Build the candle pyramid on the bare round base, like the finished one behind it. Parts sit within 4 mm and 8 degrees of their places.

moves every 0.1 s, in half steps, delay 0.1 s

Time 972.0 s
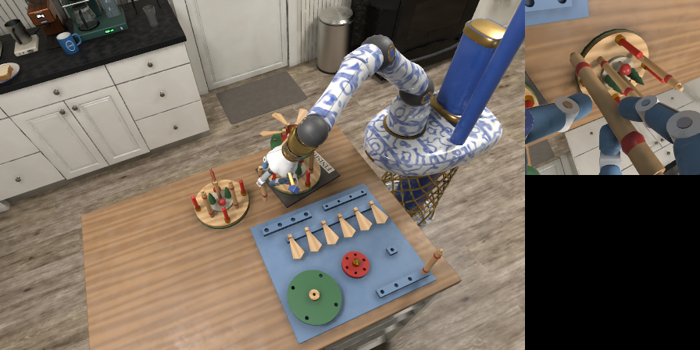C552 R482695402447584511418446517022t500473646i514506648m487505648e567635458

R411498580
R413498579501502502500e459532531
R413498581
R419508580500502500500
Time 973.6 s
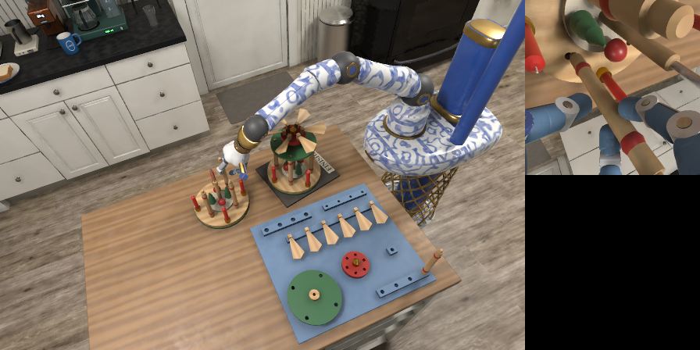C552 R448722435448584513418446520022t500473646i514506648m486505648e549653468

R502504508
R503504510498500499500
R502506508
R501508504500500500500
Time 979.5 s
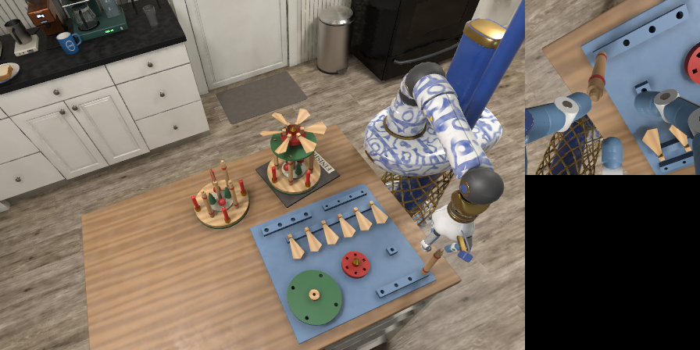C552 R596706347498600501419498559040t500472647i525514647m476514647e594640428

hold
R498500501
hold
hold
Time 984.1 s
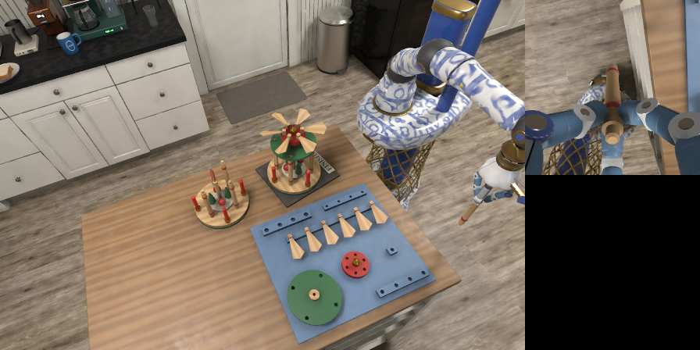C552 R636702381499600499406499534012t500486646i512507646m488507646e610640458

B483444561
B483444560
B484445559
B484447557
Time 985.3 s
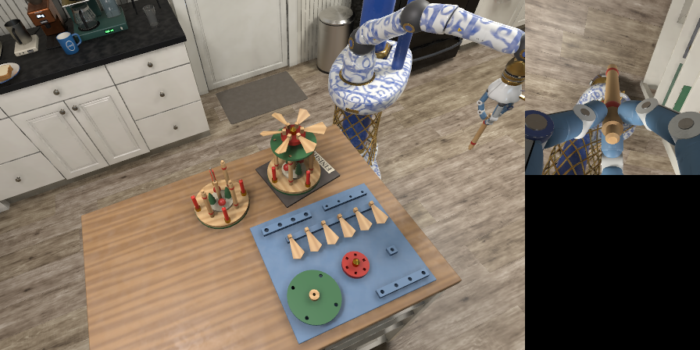C552 R669702455499600499401499488012t500486646i512507646m488507646e612640513

B496488513
hold
B500495505
B503490513
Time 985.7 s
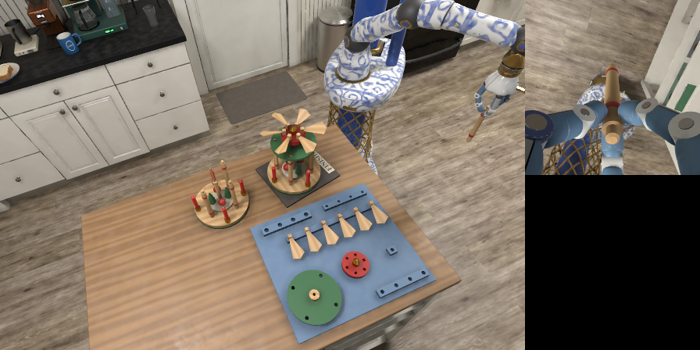C552 R671702462500600499401499484012t500486646i512507646m488507646e611640517

B506480525
B509471537
B511463547
B514456556
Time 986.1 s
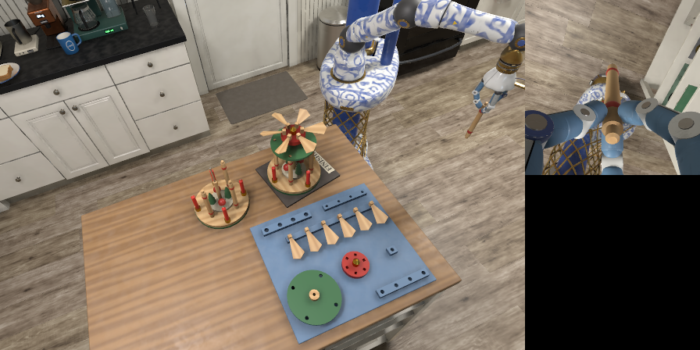C552 R672702471500600499403499476012t500486646i512507646m488507646e606640521

B517450563
B519445570
B520442575
B521439578
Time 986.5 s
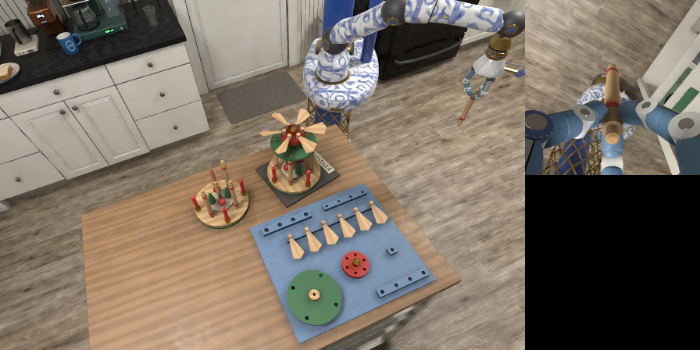C552 R670702490500600499409499458012t500486646i512507646m488507646e596640527

B521438579
B521439579
B521441577
B520443574
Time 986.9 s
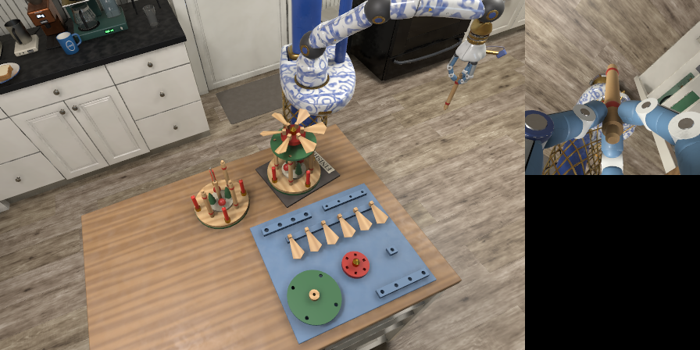C552 R664702510500600499420499440012t500486646i512507646m488507646e586640530

B518447568
B516452561
B513459552
B510466543
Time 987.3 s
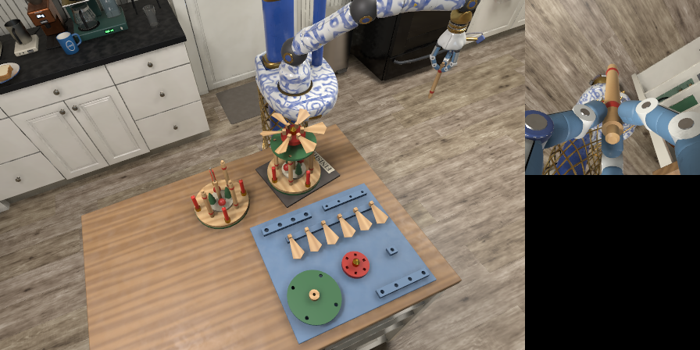C552 R655702527500600499434499425012t500486646i512507646m488507646e574640531

B508474532
B505483521
B502492510
hold
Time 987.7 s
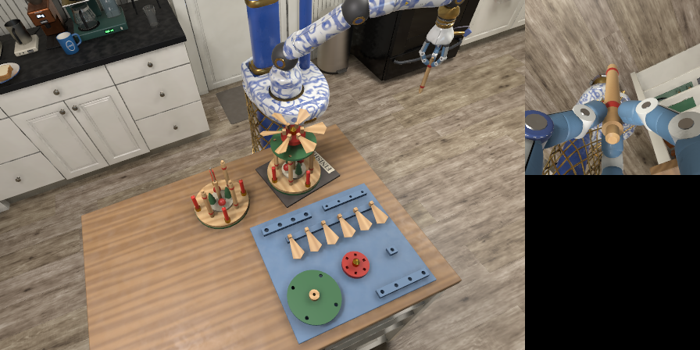C552 R649702535501600499443499418012t500486646i512507646m488507646e568640531

hold
hold
hold
Rm507497497
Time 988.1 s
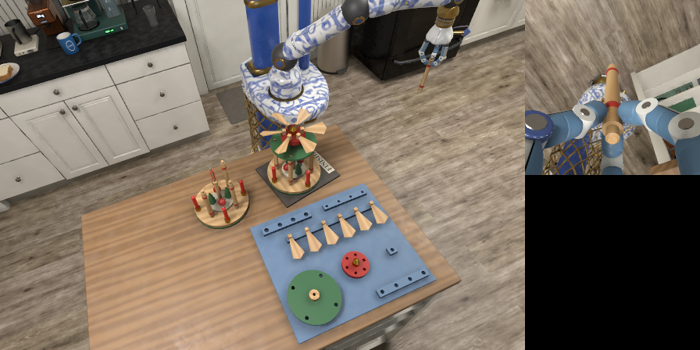C552 R649702536500600499443499418012t500486646i512507646m488507646e568640531

hold
hold
R481492499500502500500
R460484499500506500500
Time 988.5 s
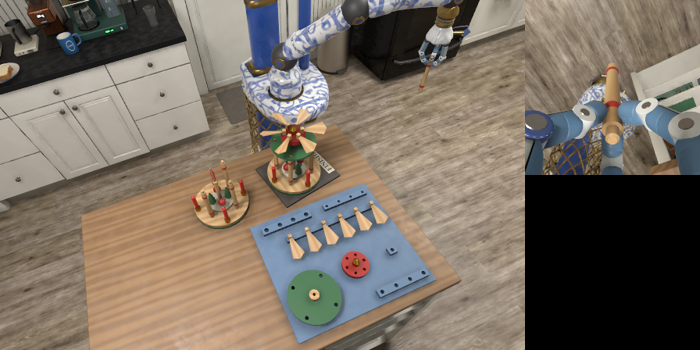C552 R649702536500600499443499418012t500486646i512507646m488507646e568640531

R430480497500510500500
R405484496500512500500
R386488495500516500500
R379490493501518502500
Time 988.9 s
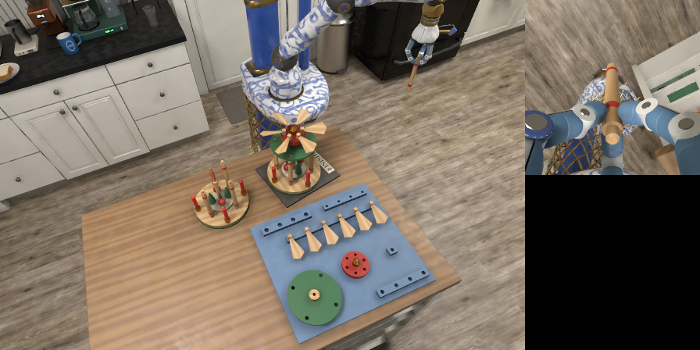C552 R633699535501600498436500423012t500486646i512507646m488507646e554629530

R379492491501518502500
R380492489502520501500
R380492487502522501500
R381490484501522502500
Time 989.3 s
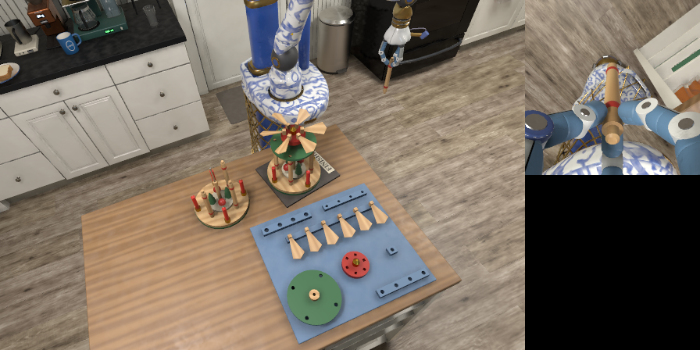C552 R607697534502600499426501433012t500486646i512507646m488507646e530615538

R382490482501522502500
R381492478501524504500
R383492476501524504500
R382490474501524502500
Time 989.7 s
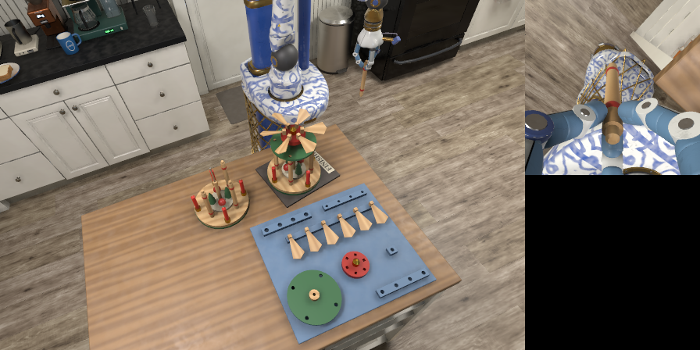C552 R581696530501600499415500447012t500486646i512507646m488507646e511610559

R383490469501526502500e453518590
R384490467501526502500e464522577
R387492462501526502500
R386490460501526502500
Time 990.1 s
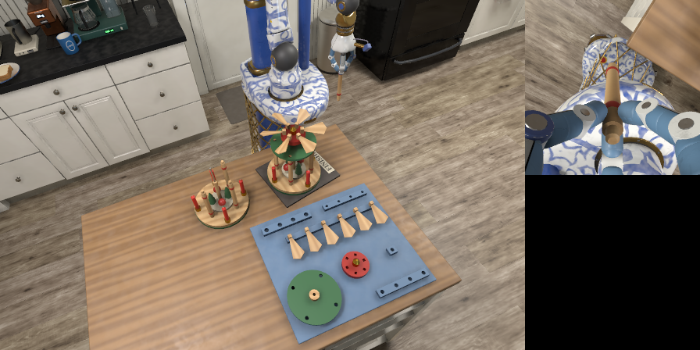C552 R553694522502600500406501466012t500486646i512507646m488507646e498615581

R388490457501526504500
R389490453499526504500
R389490449499528502500
R389490447499528502500
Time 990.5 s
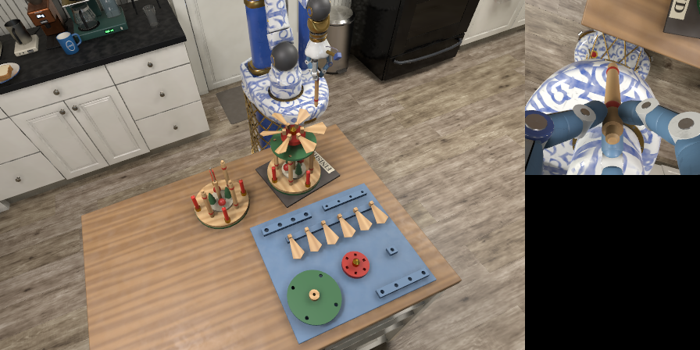C552 R532692515502600500401502483012t500486646i512507646m488507646e497617587

R390492444499528504500
R394492441501528504500
R394490437501528502500
R396490434499528502500
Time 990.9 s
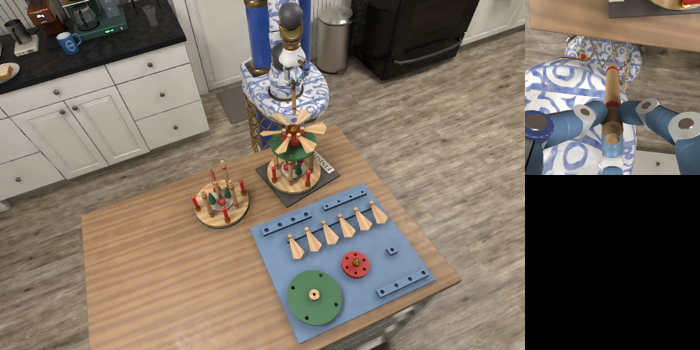C552 R509691503502600501400502504012t500486646i512507646m488507646e500616585

R397490432499526504500
R398490429499526504500
R400492427499528502500
R401492424499528502500
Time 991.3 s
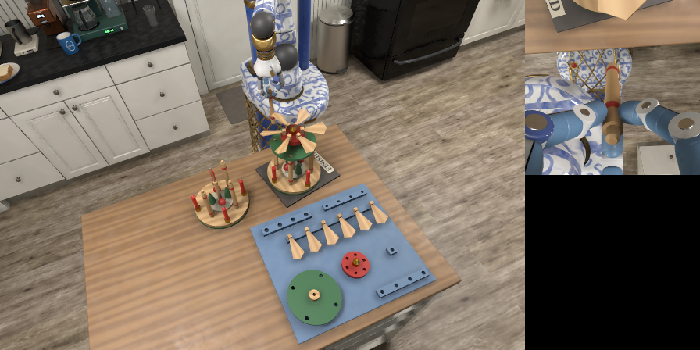C552 R488689490502600500403501524012t500486646i512507646m488507646e503612570

R403492422499526504500
R406492419499524504500
R407490416499524502500
R409490414499524502500
